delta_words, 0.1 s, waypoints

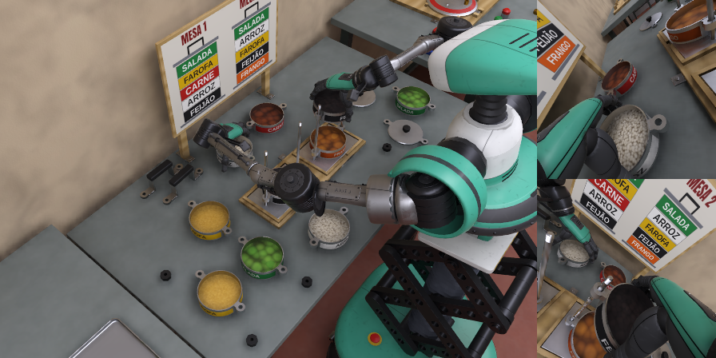R 183 1017 1122, -8 99 6, -77 -10 63, 96, tips 16 -10 123, 21 112 120, 4 109 125, -13 107 121, -28 105 102. L -96 1178 1101, 4 100 8, -41 9 -91, 96, tips 15 27 115, 21 -120 115, 4 -119 117, -12 -119 114, -28 -115 94. Base. Camera 1201, 0 76 65, 100 0 0

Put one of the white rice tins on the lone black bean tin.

R right 1 down 23 tipaway 0 close 4t496508502i499492503m502488501r501494501l500500500 L down 1t500499501i500504503m500504503r500504503l500504503 B500500500
